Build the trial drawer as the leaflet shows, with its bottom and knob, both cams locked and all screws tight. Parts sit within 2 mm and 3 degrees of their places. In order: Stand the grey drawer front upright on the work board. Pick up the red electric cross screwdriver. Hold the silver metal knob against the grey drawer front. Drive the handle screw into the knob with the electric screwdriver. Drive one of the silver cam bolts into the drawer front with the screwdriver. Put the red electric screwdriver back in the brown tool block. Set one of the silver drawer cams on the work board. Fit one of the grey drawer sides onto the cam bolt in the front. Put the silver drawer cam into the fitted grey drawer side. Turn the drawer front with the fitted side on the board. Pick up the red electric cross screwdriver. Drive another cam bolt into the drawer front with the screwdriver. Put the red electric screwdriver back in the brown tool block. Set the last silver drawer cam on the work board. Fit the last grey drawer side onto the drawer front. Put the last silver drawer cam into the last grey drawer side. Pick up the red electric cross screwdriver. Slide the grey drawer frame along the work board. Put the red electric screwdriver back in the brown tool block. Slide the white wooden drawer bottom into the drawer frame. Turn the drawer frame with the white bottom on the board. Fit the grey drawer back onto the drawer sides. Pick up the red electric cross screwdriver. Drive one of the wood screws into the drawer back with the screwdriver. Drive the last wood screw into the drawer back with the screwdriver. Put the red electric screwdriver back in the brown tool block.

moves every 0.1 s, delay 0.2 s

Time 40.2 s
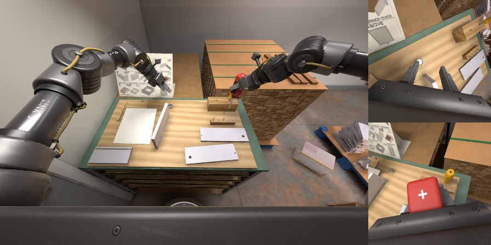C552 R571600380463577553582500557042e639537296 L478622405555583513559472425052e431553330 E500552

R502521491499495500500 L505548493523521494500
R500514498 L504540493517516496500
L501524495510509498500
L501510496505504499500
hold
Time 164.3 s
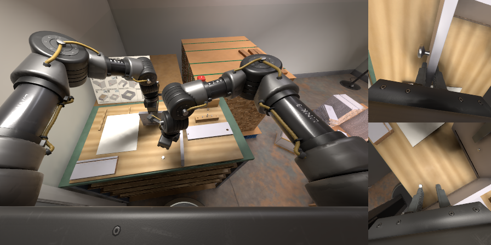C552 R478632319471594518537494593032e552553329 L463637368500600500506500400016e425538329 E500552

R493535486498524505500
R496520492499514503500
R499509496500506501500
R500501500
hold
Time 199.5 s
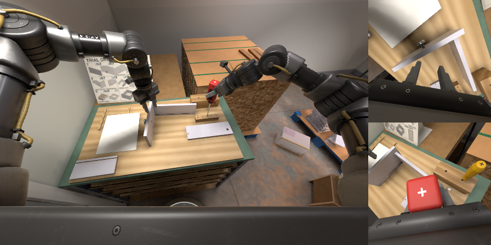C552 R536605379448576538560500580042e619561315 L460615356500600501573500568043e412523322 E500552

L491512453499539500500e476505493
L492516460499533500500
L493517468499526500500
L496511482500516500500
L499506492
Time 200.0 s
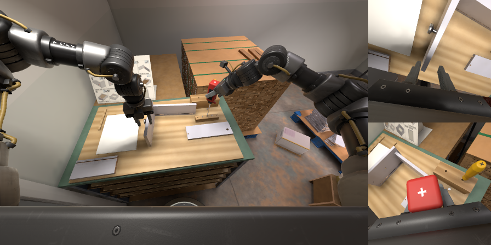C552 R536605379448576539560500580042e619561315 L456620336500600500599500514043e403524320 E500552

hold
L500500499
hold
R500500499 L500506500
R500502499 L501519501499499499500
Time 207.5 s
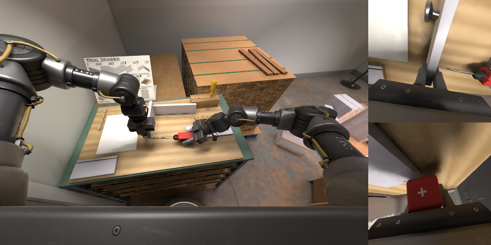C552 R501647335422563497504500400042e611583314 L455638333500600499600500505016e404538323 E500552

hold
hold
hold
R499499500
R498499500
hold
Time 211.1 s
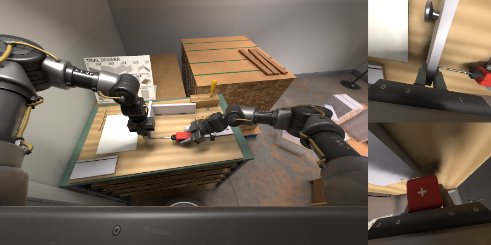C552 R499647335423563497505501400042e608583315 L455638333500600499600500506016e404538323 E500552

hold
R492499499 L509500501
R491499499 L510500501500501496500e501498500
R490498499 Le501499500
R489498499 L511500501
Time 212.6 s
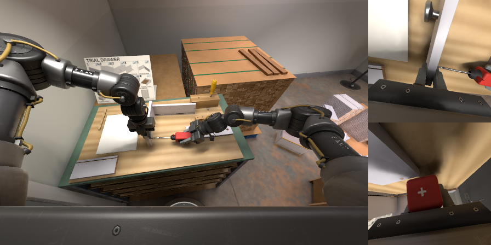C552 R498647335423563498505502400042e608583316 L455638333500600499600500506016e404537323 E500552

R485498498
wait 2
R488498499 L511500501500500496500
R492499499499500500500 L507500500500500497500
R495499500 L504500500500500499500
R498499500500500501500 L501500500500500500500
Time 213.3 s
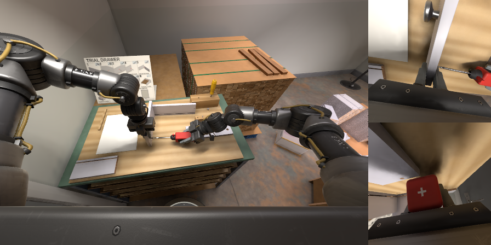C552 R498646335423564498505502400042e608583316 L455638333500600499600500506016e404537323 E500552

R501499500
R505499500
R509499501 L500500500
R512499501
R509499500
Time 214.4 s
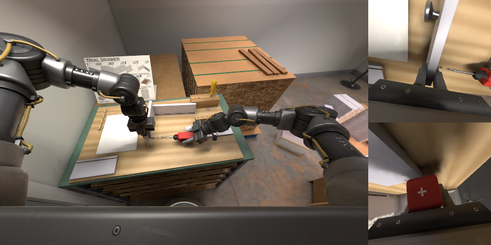C552 R502646335423563497505502400042e612582314 L455638333500600499600500506016e404537323 E500552

R511466523479527496500
R507465526476532496500e500474508
R506466526475533496500e497474509
R506468526476533497500
R506469527476534498500
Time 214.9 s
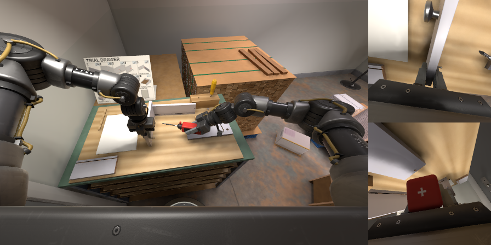C552 R508632345427568507467474409042e615572316 L455638333500600499600500506016e404537323 E500552

R507471527477535499500
R507473527478535500500
R507475526479536501500
R506476526479537502500
R506477526480537503500
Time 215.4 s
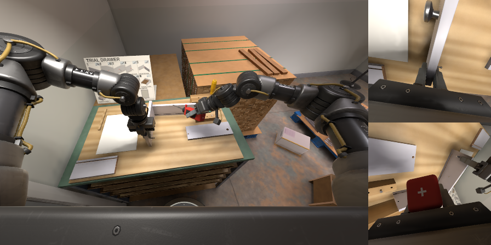C552 R511619357436575518427448456042e611563319 L455638333500600499600500506016e404537323 E500552

R506478527481537504500
R507480526482537505500
R507481526483538506500
R507482525484538507500e488486506
R506482526485538508500
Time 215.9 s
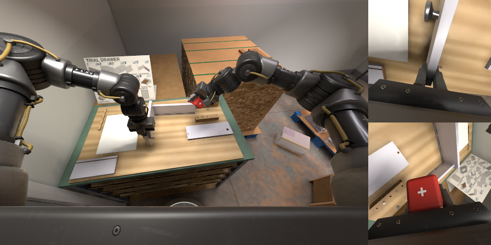C552 R514609370446579530423440522042e606557322 L455638333500600499600500506016e404537323 E500552

R507483526486538508500
R506484525487538510500
R507484525488538511500
R507485525489538512500
R507486525490538512500
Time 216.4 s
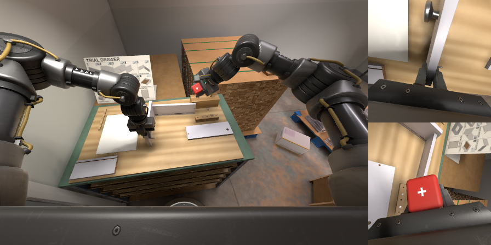C552 R518601383458581542469444577042e599552325 L455638333500600499600500506016e404537323 E500552

R506488525491538513500
R507489526492539514500
R507491525492538515500
R507492525493538516500
R507494524494538517500
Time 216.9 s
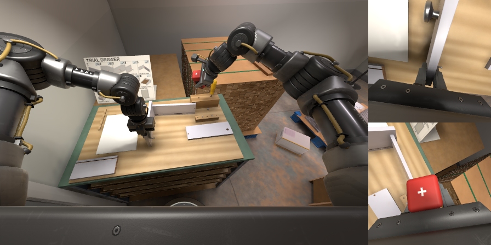C552 R521596394469580551527456586042e591551327 L455638333500600499600500506016e404537323 E500552

R507496524496538517500
R507497524497537518500
R506498524498537519500
R507499524498536519500
R506505521498532517500
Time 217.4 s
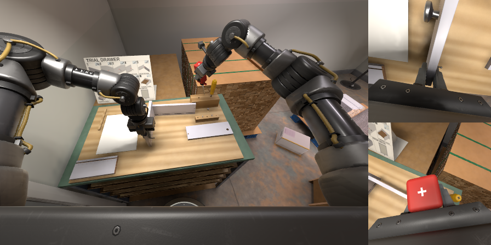C552 R524594406481578560581479554042e584553329 L455638333500600499600500506016e404537323 E500552

R505510517498527514500e486504502
R502515510499517508500
R501514504
R500510499
hold
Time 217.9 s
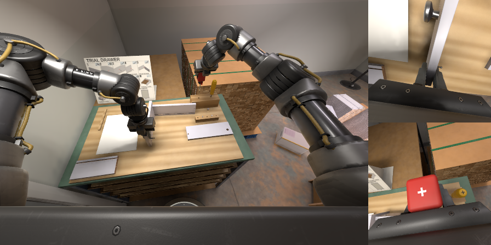C552 R526599415490577564599500515042e578556330 L455639333500600499600500506016e404537323 E500552

hold
R500499499
hold
R501501500
R502503500
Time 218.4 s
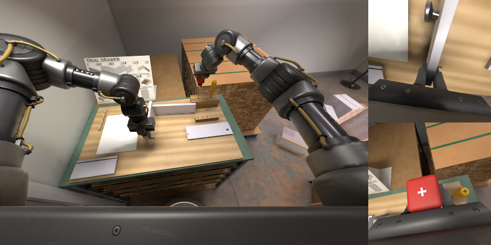C552 R526601415490576564599500515042e578557330 L455639333500600499600500506016e404537323 E500552

R502507499
R502510499500500501500
R501517499
R500525500
R500532499
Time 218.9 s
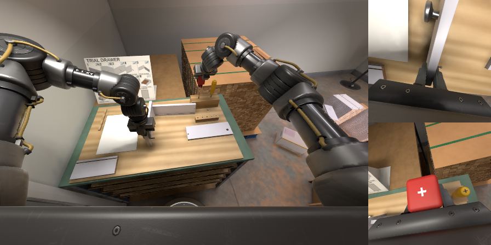C552 R527605415490576564599501515042e580560329 L455639333500600499600500506016e404537323 E500552

R500533499501500500500
R500527499
R500517499
R500507500
hold
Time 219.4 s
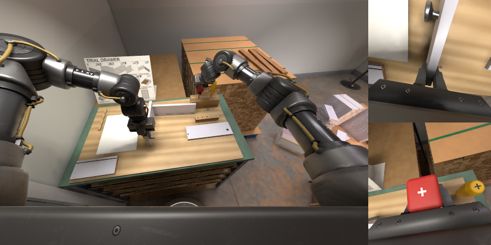C552 R527618415490576564599501515042e580569328 L455639333500600499600500506016e404537323 E500552

R500500499
hold
hold
R500500500500500500530
hold
hold
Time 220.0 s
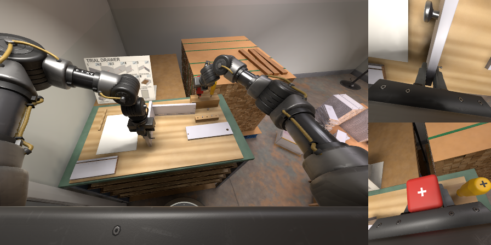C552 R527620415490576564599501515042e581569328 L455639333500600499600500506016e404537323 E500552

hold
R501499498
R502493491
R503486482
R504480473
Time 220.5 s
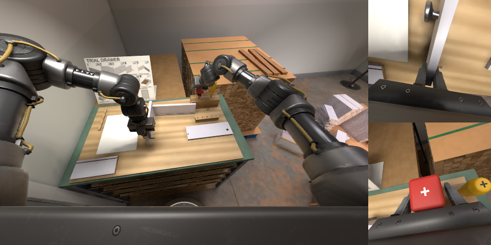C552 R527619414490576564599501515072e581569328 L455639333500600500600500506016e404537323 E500552

R505477469500500499460e517491499
R506478465500497497500e519486499
R507482463501493493500e522478499
R508494462501484486500e524475498
R511507463502476479500e524477496
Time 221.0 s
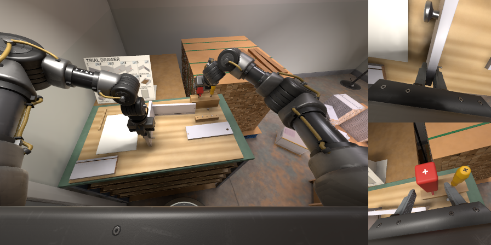C552 R530609399490576565598497518053e590564327 L455638333500600499600500506016e404537323 E500552

R512516466502471475500e522487495
R512518469503469474500e518495493
R510518474503469474500e516498495
R510518478503469474500e514500495
R509517484503469474500
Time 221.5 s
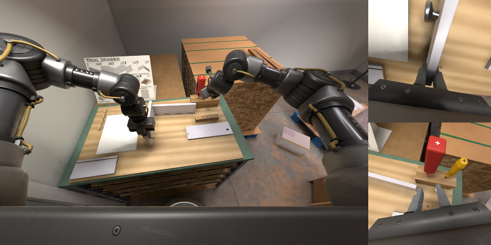C552 R534615384490576564573462556032e600559325 L455639333500600499600500506016e404537323 E500552

R508516488503470474500
R508517492504470474500
R507517494504469474500
R507517496504469474500
R507517498503469474500
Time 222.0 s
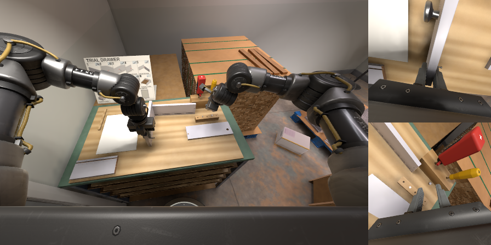C552 R538622379491576564523439576032e605559323 L455638333500600499600500506016e404537323 E500552

R507517501503469474500
R506516505504469474500e503496499
R505516507504469474500e501497500
R505516509504469474500e499498500
R504516512504469475500e499499500
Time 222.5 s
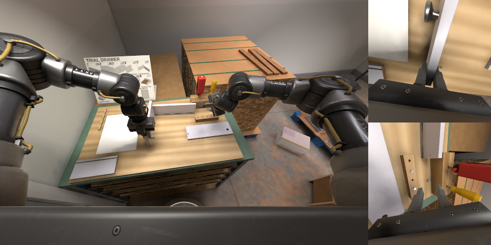C552 R541630379491576564458439567032e606559322 L455638333500600499600500506016e404537323 E500552

R504516517504469475500
R503515521504469475500
R503516525504469474500
R502516530504469474500
R501515532504470475500
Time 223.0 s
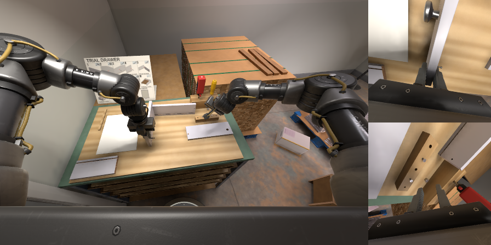C552 R543638387491577564412464530032e604559323 L455638333500600499600500506016e404537323 E500552

R501513530503474478500
R501510524503479483500
R500506514502487490500
R500502505
R500500500500499499500
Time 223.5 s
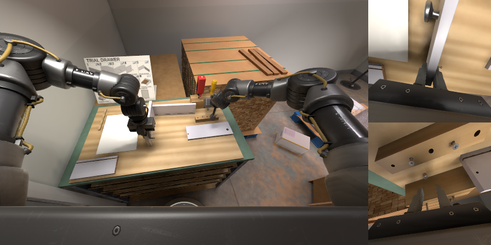C552 R544644400491577564401498488032e595558326 L455638333500600499600500506016e404537323 E500552

hold
hold
R502512499
R503523498e496513500
R503527498
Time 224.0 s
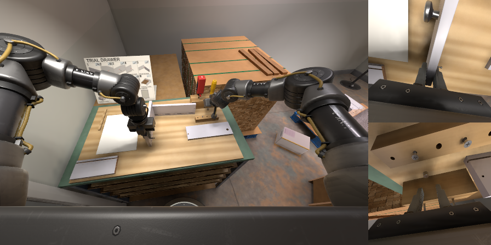C552 R544645401491576564401500485032e595559326 L455638333500600499600500506016e404537323 E500552

R501519499
R500510499
hold
hold
R500500500500500500468
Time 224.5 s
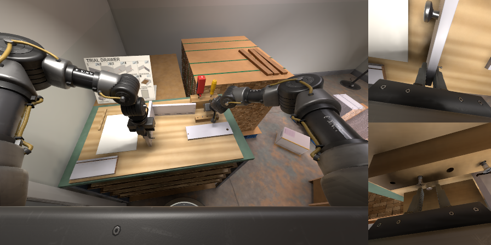C552 R544654400491576564401500486032e594564326 L455638333500600499600500506016e404537323 E500552

hold
hold
hold
hold
hold
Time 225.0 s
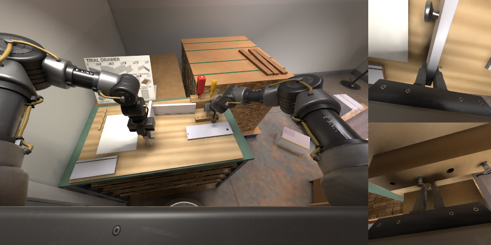C552 R544654400491576564401500486013e594564326 L455638333500600499600500506016e404537323 E500552

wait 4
R500490500
R500480498
R501469489
R503466477
R505469463500499500500
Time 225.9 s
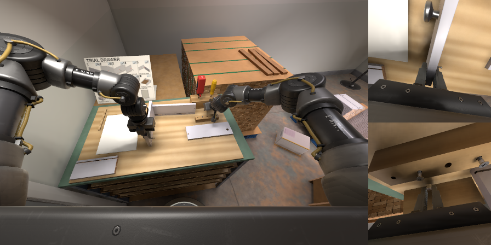C552 R544649400491576564401500486012e596559326 L455638333500600499600500506016e404537323 E500552

R506476452499498500500e527476491
R507484445499498500500
R508490442
R508496441500498500500
R508500441e516496492
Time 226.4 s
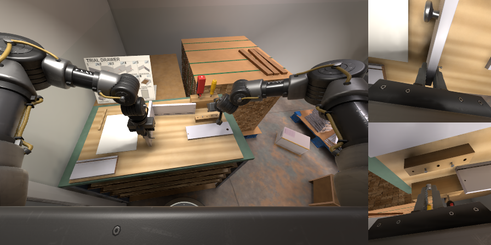C552 R547637380489577563401500484012e608550322 L455638333500600499600500506016e404537323 E500552

R508504441500498500500
R507506442
R507512442499498500500
R507518443
R507525450
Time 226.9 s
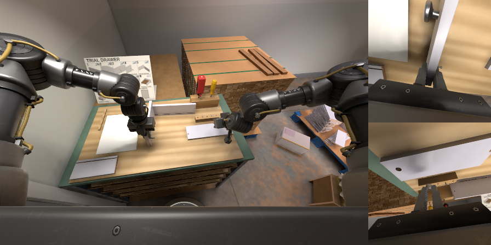C552 R551638350487576563402499480012e614551319 L455638333500600499600500506016e404537323 E500552

R505529461500499500500
R502530477e516541485
R501527489
R500518498
R500510500
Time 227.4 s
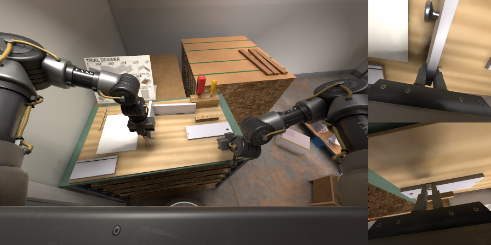C552 R553649334486577563402500479012e619567315 L455638333500600499600500506016e404537323 E500552

hold
hold
hold
R500500500
hold
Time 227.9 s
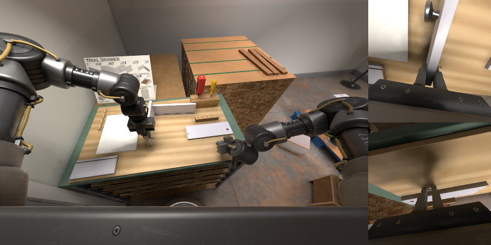C552 R553653334486576563402499479012e623571310 L455638333500600499600500506016e404537323 E500552

hold
hold
L500499500500500500510
L500500500500500500506
hold
hold
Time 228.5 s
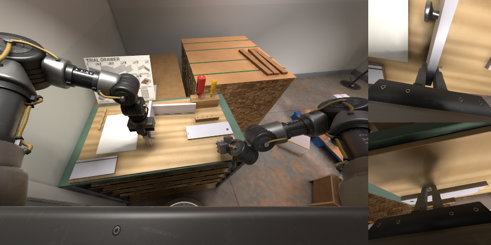C552 R553653334486576563402499479012e623572310 L455638333500600499600500506016e404537323 E500552

hold
hold
L500499499500500500518
hold
hold
L500500500
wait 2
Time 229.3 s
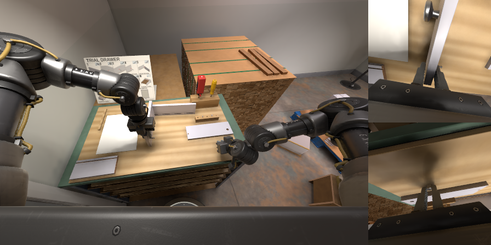C552 R553653334486576563402499479012e623572310 L455638333500600499600500506022e404537323 E500552

hold
hold
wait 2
L500494500
L500484500
L500471500
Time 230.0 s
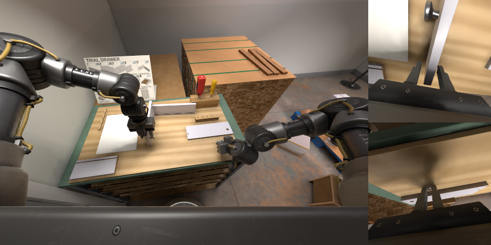C552 R553653334486576563402499479012e623572310 L455638333500600499600500506040e404537323 E500552

L500462499
L508462501499495499540
L523466505498486497540e513479499
L540477509496476496540e524488506
L553488513495469494540e533499511
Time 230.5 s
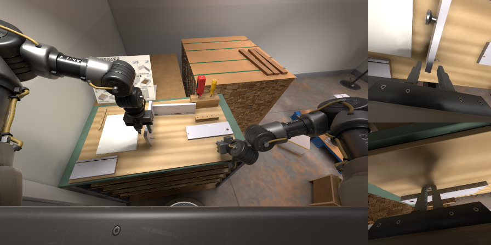C552 R553653334486576563402499479012e623572310 L457624333501600499600499510047e404526321 E500552

L560499514494465494540
L561506515494464493500
L560511514495464493500
L558514514495464493500
L558516514495465493500
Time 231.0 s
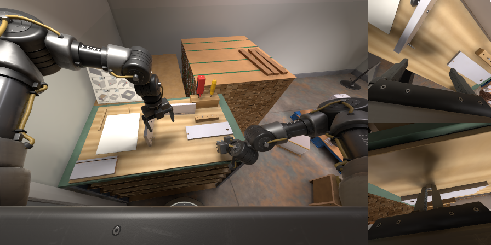C552 R553653334486576563402499479012e623572310 L482621339512599494581494558108e420531327 E500552

L558518515495465493500
L557520515496466493500e538529505
L557523515496465494500
L554526515496467494500
L552530514496468494500
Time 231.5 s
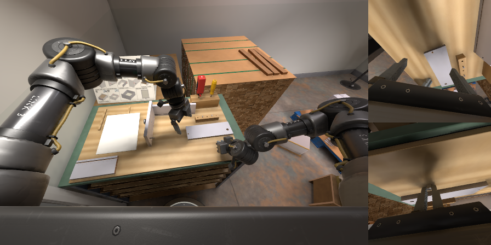C552 R553653334486576563402499479012e623571310 L510628346525597496535494593108e438545330 E500552

L545531513497472494500
L537528511497477495500
L525520508498484497500
L512510504
hold
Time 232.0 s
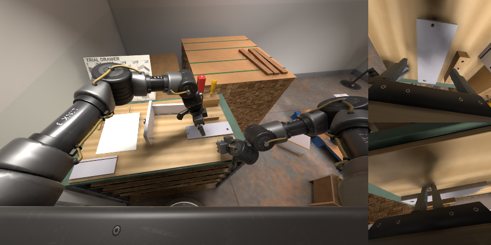C552 R553653334486576563402499479012e623571310 L531641352533594503490501599108e454560329 E500552

hold
L499500500
L500502500
L499512501501500499500
L499521501
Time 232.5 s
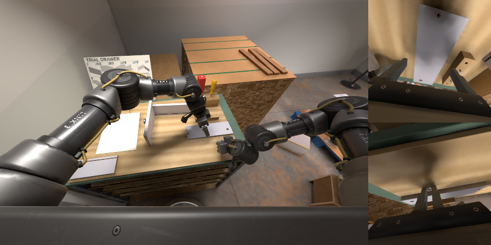C552 R553653334486576563402499479012e623571311 L533643353534594504486501599108e455560329 E500552

L498524500
L499519500501500500500
L500515500
L500511500e503503499
L500507500e502501499
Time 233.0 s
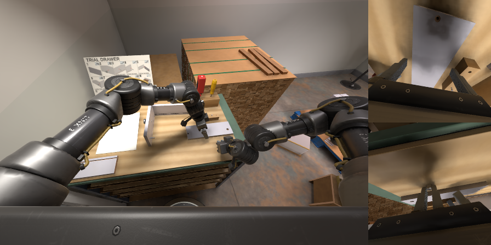C552 R553653334486577563402499479012e623571310 L533652353534594505486500599108e455567328 E500552

hold
hold
L499500500500500500460
L499500500500500500460
L500500499500500500460
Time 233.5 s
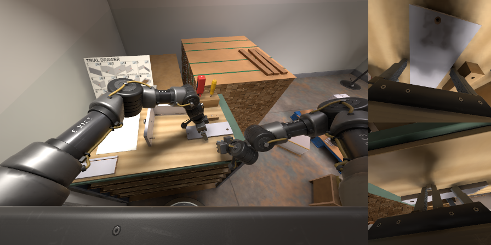C552 R553653334486576563402499479012e623572310 L533654353534594506486499599108e455568328 E500552

L500500500500500500460
L500500500500500500490
L500500500500500500490
L500500500500500500490
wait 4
R500500500500500499518 L500492500
R499498500 L500483500
R498489500500500500500 L500469500
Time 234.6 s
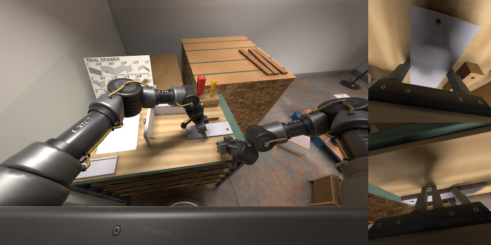C552 R553653334486577563402500479012e623571310 L533653353534594506486499599090e455567328 E500552

R499479499500500501527 L499460498498499498500
R498467500 L498458494491493491500
R498460502498501500500 L496464489483487484500
R495452508496503499500 L494472488478483479500
R492448512493505498500 L493476488476482477500
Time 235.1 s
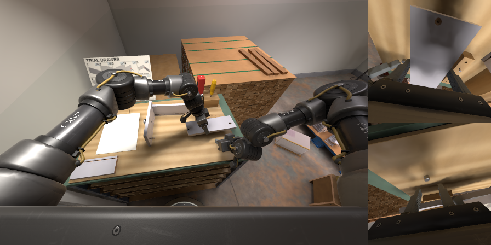C552 R551640334485577562402498479042e611556320 L532637350546589497476515596090e446562330 E500552

R490446513491505498500 L494478487476481477500e448532493
R490447512490506499500e487429489 L495478487476481477500e449536488
R489447514489506500500e494435483 L496477487476481476500e450540484
R486449515488507500500e494444481 L495477488476481476500
R482449519486508499500e494454482 L493477490475481476500
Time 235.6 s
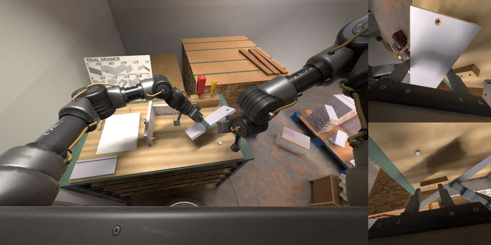C552 R548618339491585553401497487042e600521320 L530627345574566487463556574090e423577326 E500552

R480452520485508499500e490463485 L491477491476481477500
R479454521484509500500e485469489 L492477491476482476500
R479455522483509500500 L492476491476482476500
R477458523482510500500 L492477492476482476500
R474464525481511500500 L491477493477481478500
